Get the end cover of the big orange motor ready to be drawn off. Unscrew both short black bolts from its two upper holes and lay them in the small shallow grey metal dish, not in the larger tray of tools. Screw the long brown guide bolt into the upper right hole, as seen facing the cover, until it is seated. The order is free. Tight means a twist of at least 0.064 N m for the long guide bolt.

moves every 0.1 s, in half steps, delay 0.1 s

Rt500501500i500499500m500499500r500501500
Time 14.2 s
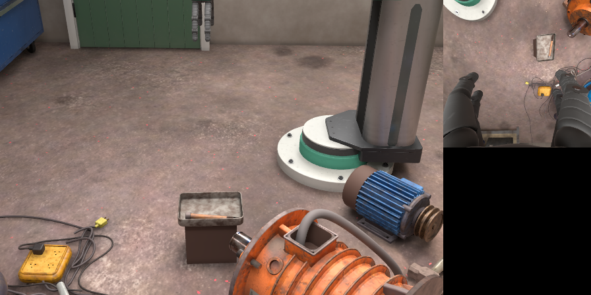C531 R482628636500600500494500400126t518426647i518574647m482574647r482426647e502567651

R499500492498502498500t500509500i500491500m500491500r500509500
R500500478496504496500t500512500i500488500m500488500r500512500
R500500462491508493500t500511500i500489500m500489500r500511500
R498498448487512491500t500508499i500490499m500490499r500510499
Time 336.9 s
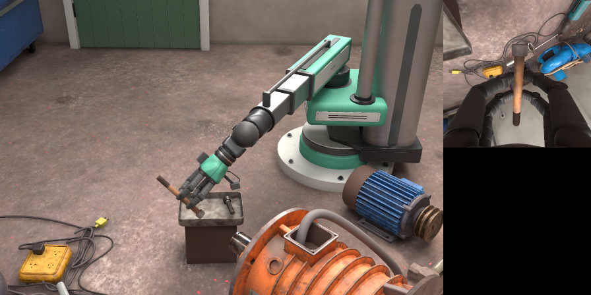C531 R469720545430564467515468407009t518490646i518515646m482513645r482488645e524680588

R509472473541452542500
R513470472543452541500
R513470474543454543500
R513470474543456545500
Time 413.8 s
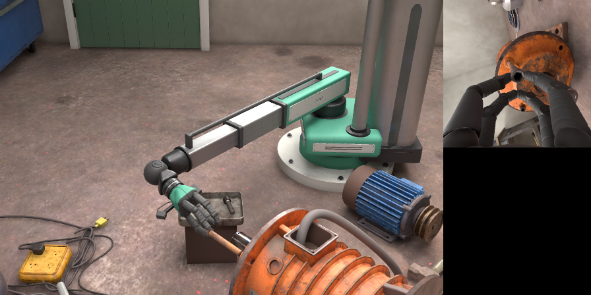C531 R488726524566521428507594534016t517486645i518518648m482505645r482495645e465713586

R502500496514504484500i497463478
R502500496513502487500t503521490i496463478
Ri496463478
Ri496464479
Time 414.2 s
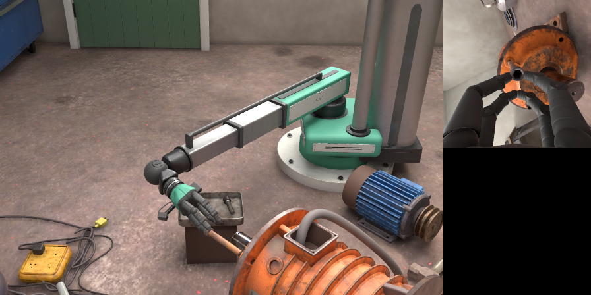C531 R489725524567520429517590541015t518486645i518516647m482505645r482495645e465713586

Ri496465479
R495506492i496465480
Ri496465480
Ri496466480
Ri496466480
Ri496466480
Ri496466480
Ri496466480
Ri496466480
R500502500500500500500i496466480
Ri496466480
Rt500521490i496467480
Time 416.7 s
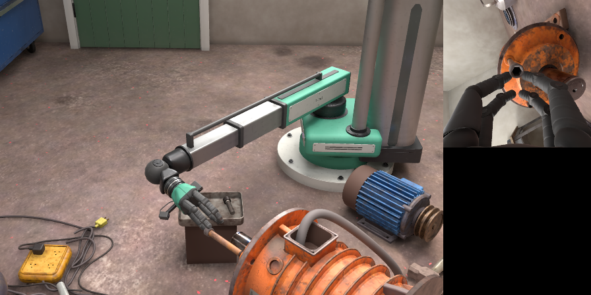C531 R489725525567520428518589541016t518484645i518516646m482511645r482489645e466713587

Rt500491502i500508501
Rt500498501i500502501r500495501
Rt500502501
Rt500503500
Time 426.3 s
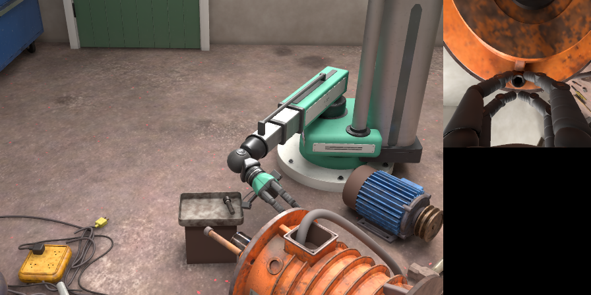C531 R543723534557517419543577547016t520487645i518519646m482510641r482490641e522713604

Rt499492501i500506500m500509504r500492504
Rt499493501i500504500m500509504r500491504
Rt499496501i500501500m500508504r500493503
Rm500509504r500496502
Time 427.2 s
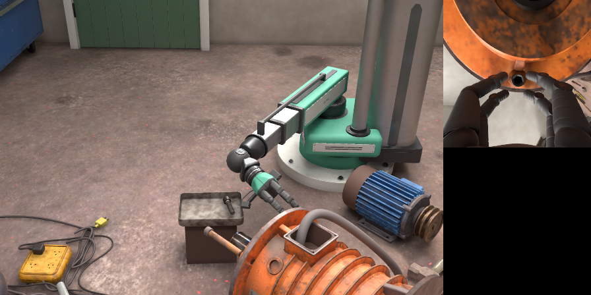C531 R542723534557517420543577547029t518477646i518523647m482519645r482477646e521713604

R502496518496498500500m500505502
R492498519m500501500
R488500515
R491500509
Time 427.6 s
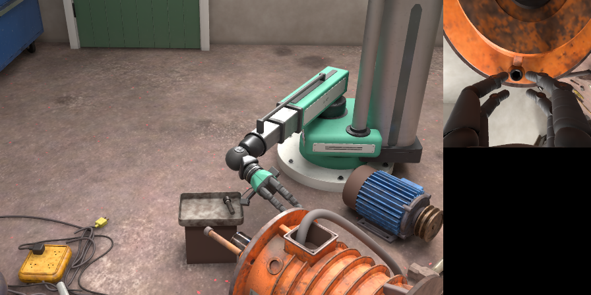C531 R542723538558516420542578546027t518478646i518522646m482524647r482478646e521713607

hold
Rm500499500
hold
R500500498504500496500
R498500498514500480500
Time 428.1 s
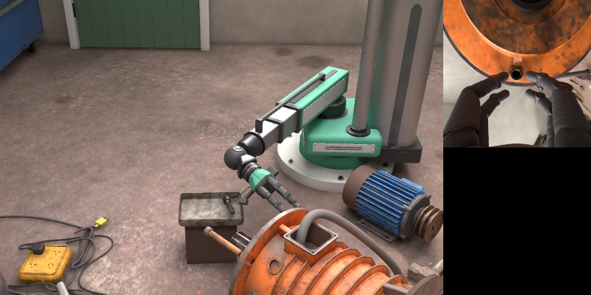C531 R541723538558516420543578546027t518478646i518522646m482522647r482478646e520713608

R494498497528500463500
R491494493540500445500t500499500
R491494491545500439500
R491494493541498449500
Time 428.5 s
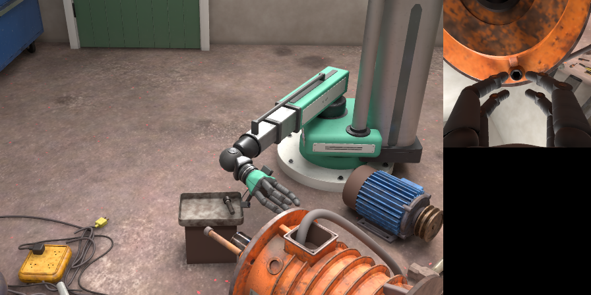C531 R540722537563514423564547561028t518478646i518522646m482522647r482478646e517713605

R494496497528498467500
R498498498512500485500
hold
R502500500500500500500
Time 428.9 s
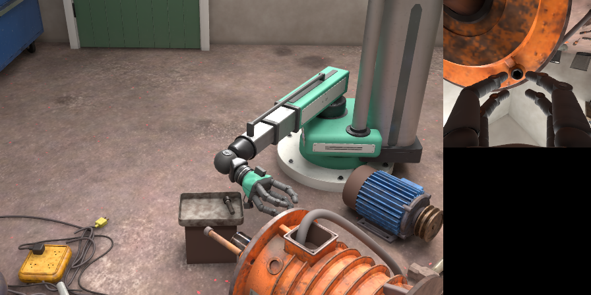C531 R539721537566513426571522567028t518477646i518522646m482522647r482478646e513713602

hold
R500500500
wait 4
R509500491
R516498484t500503500i500498500m500498500r500502500
R514498484t500505499i500493498m500492498r500507498
R509500489t500503500i500498500m500497500r500503500
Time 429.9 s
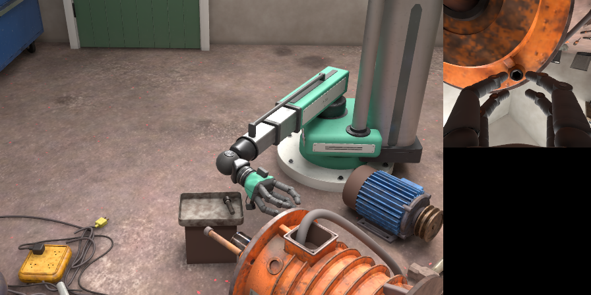C531 R541721535566513426571522567028t518478646i518522646m482522647r482478646e514713601

R505500493t500503499i500496499m500495499r500504499
Rt500510496i500486495m500486494r500514495
R504500498t500519492i500473488m500474487r500525488
Rt500522490i500469484m500471484r500529485
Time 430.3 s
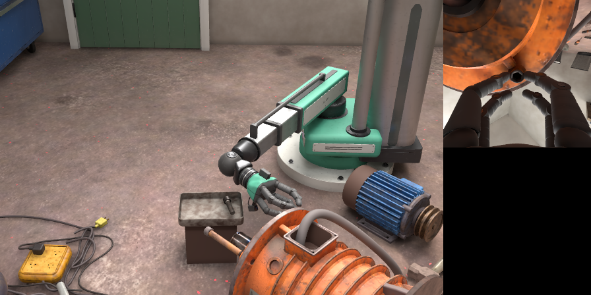C531 R542721533566513426571522567019t518483645i518518645m482514645r482485645e516713599

Rm500481489r500520489
R502500500493500509500t500522490i500468484m500481490r500520490
R504500502486500516500
R504500502482500520500
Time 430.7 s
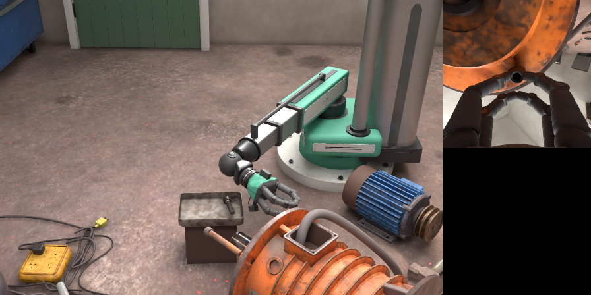C531 R542721533566513426570525567016t519484645i518516645m482505640r482494641e516713599

R504502502482498520500
R504502502484500520500
R504502502482500522500
R504502502482500522500
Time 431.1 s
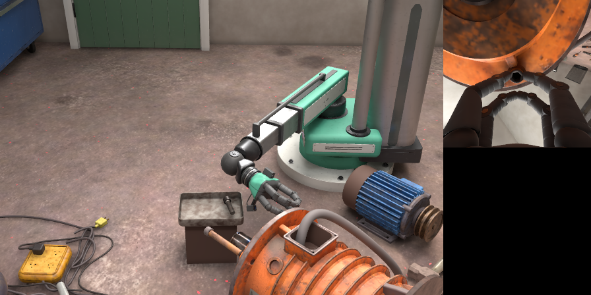C531 R543721534564514424565542563016t520484645i518516645m482505641r482495642e518713601

R504502502484500522500
R506502501484502522500
R506502501484502522500
R504502502484500522500
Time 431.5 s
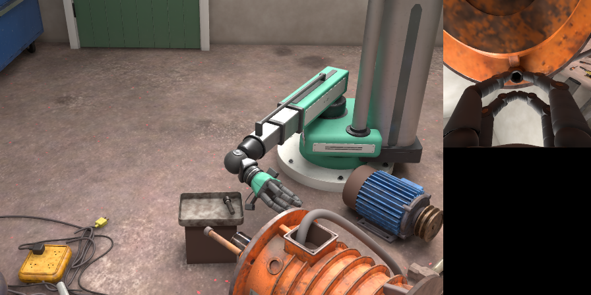C531 R544722534561514422557560556016t519484645i518516645m482505641r482495642e520713603

R504502502484500522500
R506504501486500522500
R504504502488500519500
R504502500491498513500t499523489i501469484m500480489
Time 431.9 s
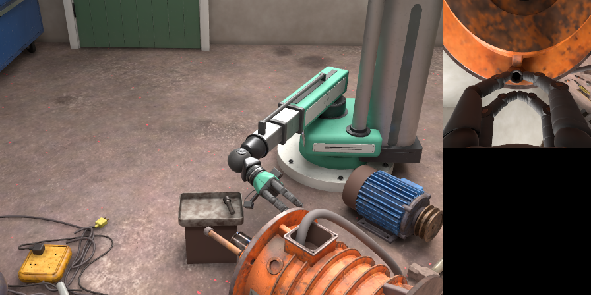C531 R544722535558515420546574548016t519484645i518516645m482505641r482495642e522713605

hold
R502500500i501469484
Ri501469483r500520488
Ri501469483
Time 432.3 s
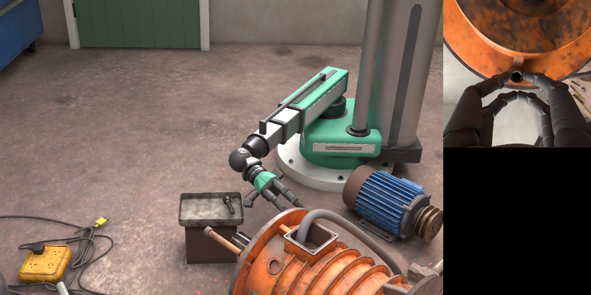C531 R544723535557516420542579545016t519484645i518516645m482505641r482494642e523713605

Ri501469483
Ri502469483
Ri502469483
Ri502469483
Ri502469483
Ri502469483
R500500500500500500500i502469483
Ri502469483
Ri502469483
Ri502469483
Rt499520491i502473486m500483490r500517490
Rt500508497i501488496m500493497r500508497
Rt500499500i500501500m500501500r500499500
Rt500498500i500502500m500503500r500497500
Rt500497500i500502500m500504500r500496500
Rt500497500i500502500r500497500
Ri500502500
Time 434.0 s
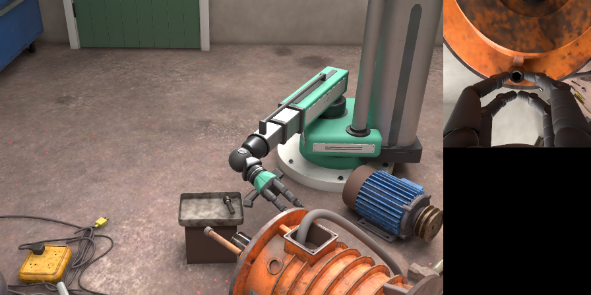C531 R544723535557516420542579545022t519481646i518519646m482508642r482491642e523713605

Rt500499500m500502500r500498500
R500500500502500498500m500508502r500492502
R494498499516492478500i500501500m500510503r500491503
R488496497535484454500t500499501i500502501m500510504r500491504
R487494493546490443500m500507503
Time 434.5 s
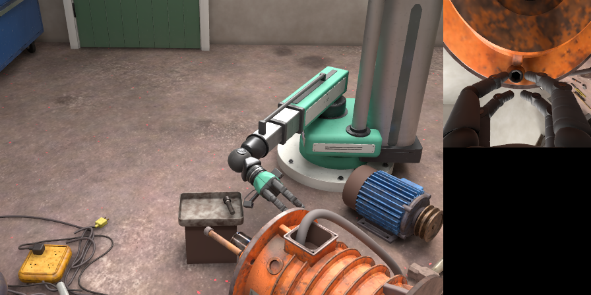C531 R544722535560515422546573550025t519479646i518520646m482515644r482485644e521713604

R493494491548502442500r500496502
R497496492534504462500r500498500
R500498496512502485500
Rm500501500r500497500
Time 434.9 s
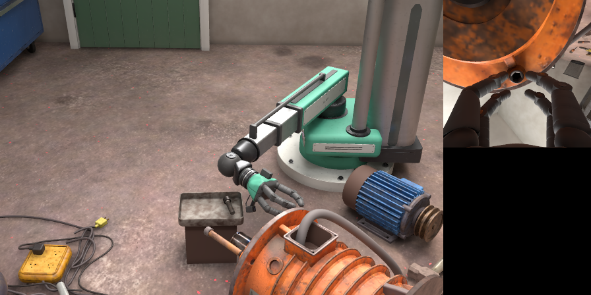C531 R542721534568513428565533568028t519478647i518522647m482521646r482481646e515713598

Rr500496501
Rr500495501
Rr500494502
hold
Rr500493502
Rr500493502
Rr500493502
Rr500493502
Rt500502500i500497500m500498500r500498501
Rt500505500i500495500m500495500r500504500
Ri500495500
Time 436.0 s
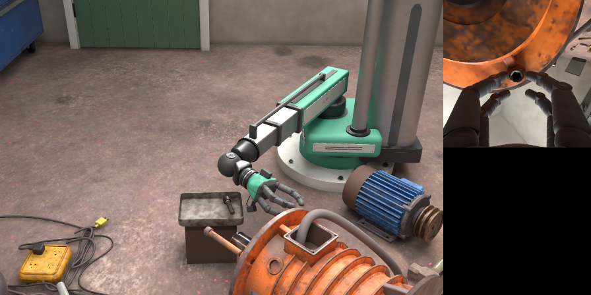C531 R542721534568513428566531568027t519478647i518522647m482522646r482479647e515713599

Rt499505500i500495500m500495500r500505500
Rt499500500i500499500m500495500r500505500
Rm500495500r500506500
Ri500500499m500495500
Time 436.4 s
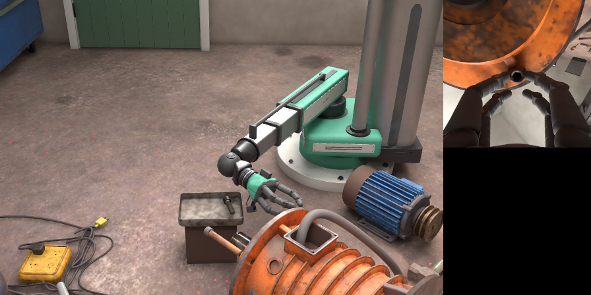C531 R542721534568513428566531568021t518482647i518519647m482516647r482483647e515713598

Rm500495500r500506499
Rt500509497i500487496m500491496r500511496
Rt500518493i500474489m500479489r500522489
R500502500498500502500t501523489i500468484m500474484r500526484
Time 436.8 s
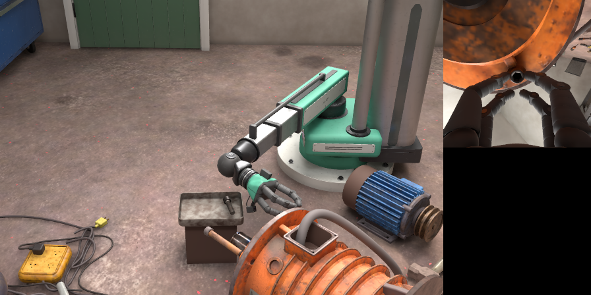C531 R542721533568513428566531568021t518482647i518519646m482510646r482489646e515713598

R502504504480496522500t501519492i500473487m500482490r500518490
R507506509455490549500t501520490i500470485m500480488r500520488
R507508509443488565500t500522489i500468483m500478486r500522486
R507510509441486569500t499524488i500467482m500476485r500524485
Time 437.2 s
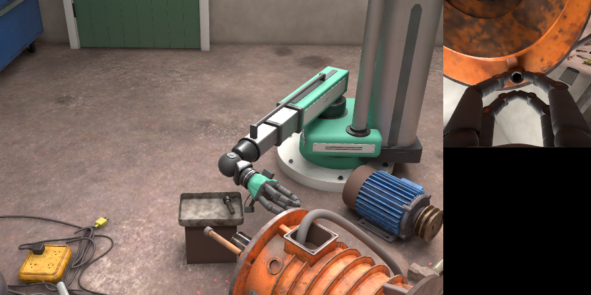C531 R543722534568514428556554563016t519484646i518516646m482505643r482495643e516713599

R505512509441484569500
R503512508443484569500t499520491i500471485m500480488r500521488
R503510506461490547500t500508497i500487495m500491496r500509496
R502506504486496520500t500499500i500500499m500501500r500499500
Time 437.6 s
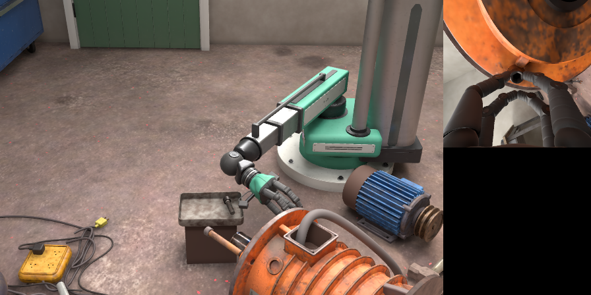C531 R544724536567518428510594533016t519485646i518516646m482505643r482495643e517713600

R500502502498498504500t500498500i500501500m500502500r500498500
Rt499497500i500503500m500503500r500497500
Rt500497500i500503500m500503500r500497500
Rt499495501i500505500m500510502r500490502
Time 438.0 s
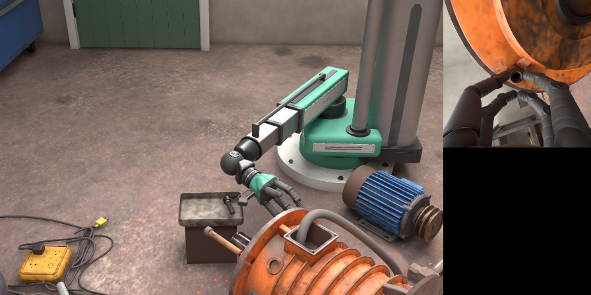C531 R544724536567519428502596527021t520482646i518518647m482508643r482492644e517713601

R502500500t499494501i500503500m500511503r500489502
Rt499493501m500511502r500489502
Rt499493501m500507502
Rr500496501
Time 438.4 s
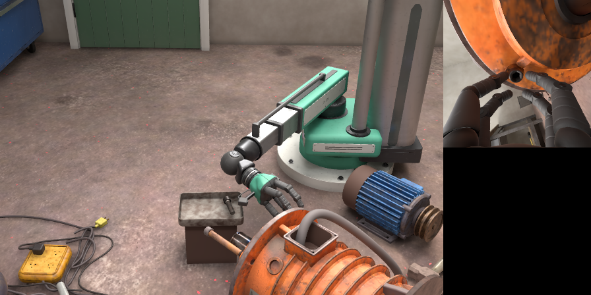C531 R544725536567519428502596527028t519478646i518522647m482518646r482482645e517713601

Rt499494501m500502501
R502500498
Rm500501500
Rt500495502
Rr500499500
Rt501496502
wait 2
R500494496525506471500
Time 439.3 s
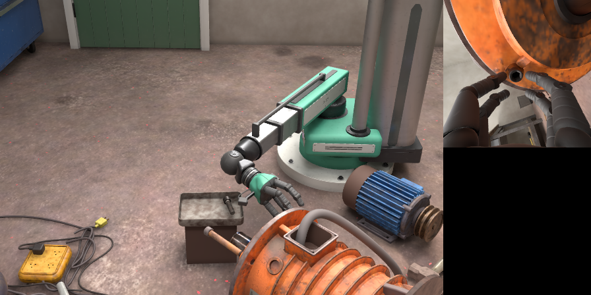C531 R544725537567519428502596527030t518476646i518522647m482522647r482478646e517713601

R497490494550514440500
R495490491559516431500
R495490491559514431500
R495492489559512431500t500499500
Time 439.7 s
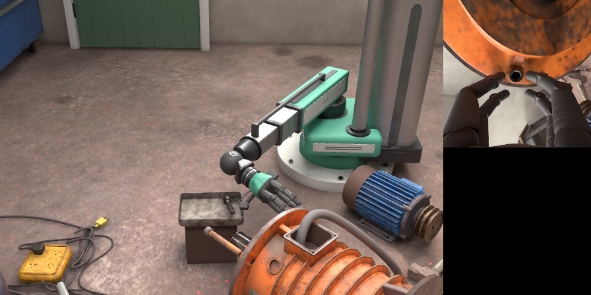C531 R543723536567516428537578551033t518473647i518522647m482522647r482478646e516713601

R495494489555512437500t500505500i500496500m500496500r500503500
R495496492536508460500t500507499i500495500m500495500r500504500
Rt500507499i500495500m500495500r500504500
Rt500507499i500495500m500495500r500504500
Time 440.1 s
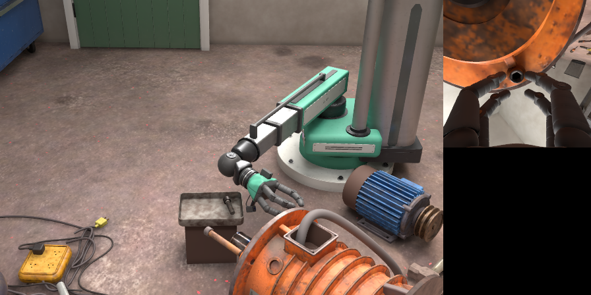C531 R542721534568513428566532568028t518476647i518519647m482520647r482480646e515713599

Rt500506500i500498500m500495500r500504500
Rt500505500i500500499m500495500r500504500
Rt500501500i500500499m500495500r500504500
Rt500499500m500496500r500504500
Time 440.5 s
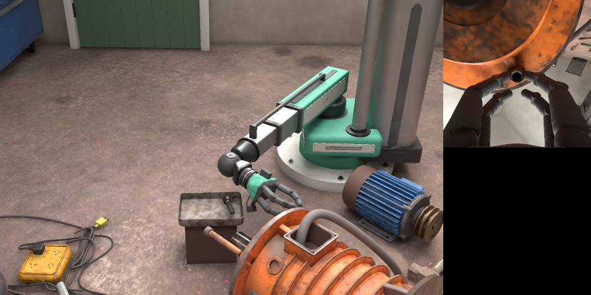C531 R542721534568513428567531568020t518482647i518518647m482514647r482484646e515713599

Rr500505500
Rt500501500m500499500r500502500
Rt500511496i500487495m500487494r500512495
Rt500520492i500475489m500476487r500522488
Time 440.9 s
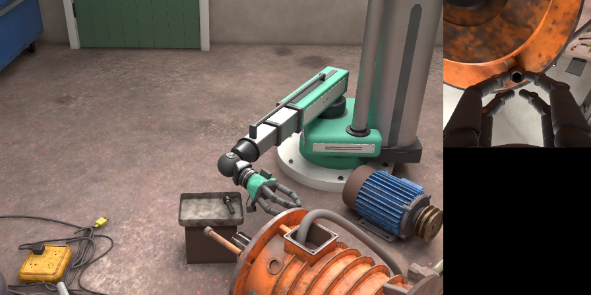C531 R542721534568513428567531568021t518482647i518518646m482510647r482488646e515713599

R502502500496498504500t500516493i500479491m500481490r500517491
R504504504475494529500t500512495i500484494m500490495r500510495
R507506509452490556500r500509496
R507508509441488567500t500514494i500480492m500487493r500513494
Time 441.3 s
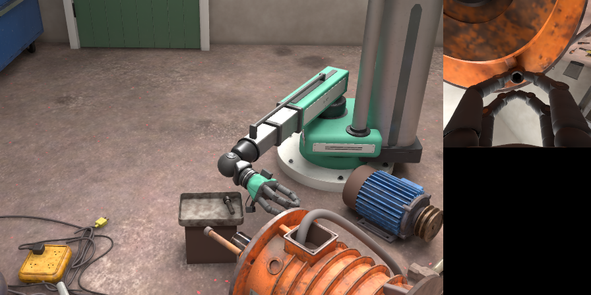C531 R543721534568514428562543566016t519484646i518517646m482504644r482493644e515713599

R507510509441486569500t499517493i500477490m500483491r500516492
R505512508441484569500t499519492i500473488m500480489r500519490
R505512506447484566500t499516494i500478491m500484492r500516492
R502510504466490542500t500505498i500492497m500495497r500506497
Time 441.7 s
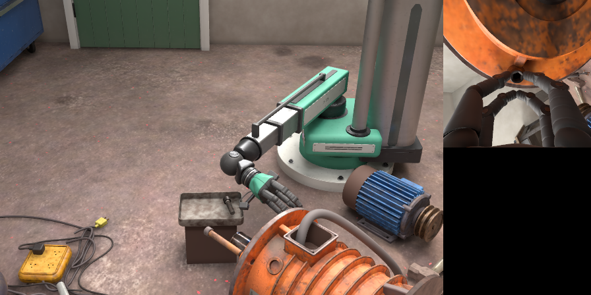C531 R544723536567517428521589540017t519484646i518517646m482503644r482493644e517713600

Rt500499500i500501499m500501500r500499500
Rt500497500i500502499m500503500r500498500
Rt500497500i500503499m500503500r500497500
Rt500496500i500504500m500504500r500496500
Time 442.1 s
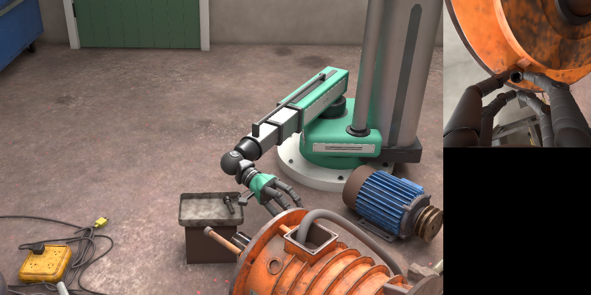C531 R544724536567519428502596527020t520482646i518518646m482505644r482491644e517713601

Rt499494500i500505500m500513501r500490501
Rt499494500i500502500m500513502r500490502
Rt499494501m500511502r500491502
Rt499494501m500506501
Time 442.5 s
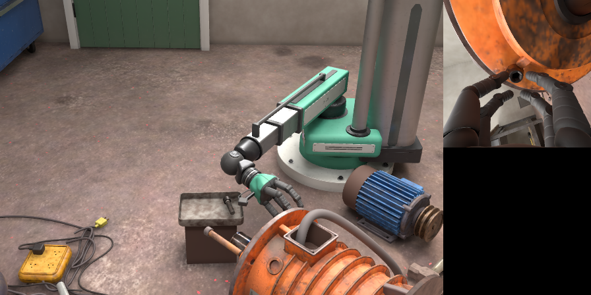C531 R544725536567519428502596527028t519479646i518523646m482515645r482484645e517713601

R502498498504500496500i500500501m500504501r500497501
R500494498523506471500
R498490496546512445500t499495502
R495490492557514433500
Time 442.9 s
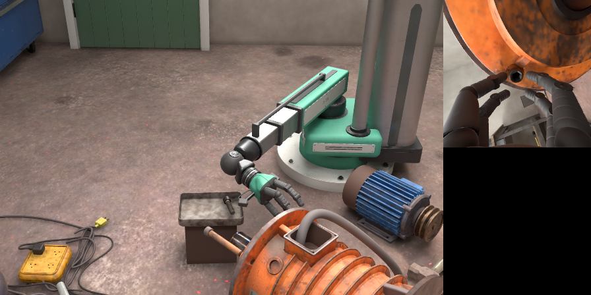C531 R544724536567518428512593534031t518476646i518523647m482522646r482479646e517713601

R493490491559514431500t500498501
R493492491559514431500
R495494489555512437500t501504500i500495500m500496500r500504500
R497496492536508460500t501506500i500494500m500495500r500505500
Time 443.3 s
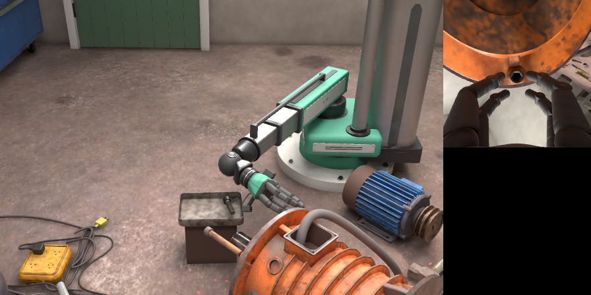C531 R543722535568514428557552564034t518473647i518523647m482522646r482478647e515713599

Rt501506499r500505500
Rt500506499i500494499m500495500r500505500
Rt500506500i500499500m500495500r500505500
Rt500505500m500495500r500505500
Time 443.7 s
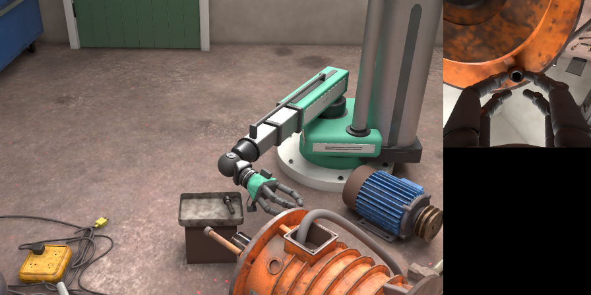C531 R542721534568513428567531568023t519479647i518518647m482517646r482483647e515713599

Rt500502500m500495500r500505500
Rt500505498i500492497m500495498r500506498
Rt500514494i500477490m500483491r500517491
Rt500522490i500467483m500473484r500527484
